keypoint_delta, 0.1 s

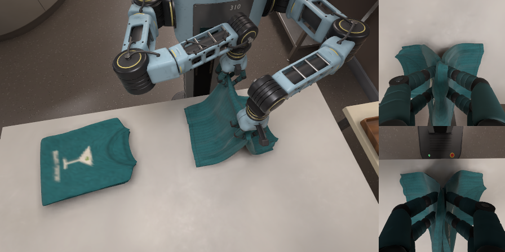R 139 643 476, 1 100 0, 98 -1 18, 6, tips 19 -10 128, 19 12 128, -19 10 128, -19 -14 129. L 177 643 272, 0 100 0, -98 0 -18, 4, tips 18 8 128, 19 -12 128, -19 -12 128, -19 8 127. Base. Camera 852, -1 91 41, 100 1 0

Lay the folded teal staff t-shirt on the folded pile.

R501475500505500502493501500t500522488i500470481m500469480r500532480 L499475500506500500497500499t500478487i500531480m500529482r500473483 B500500500
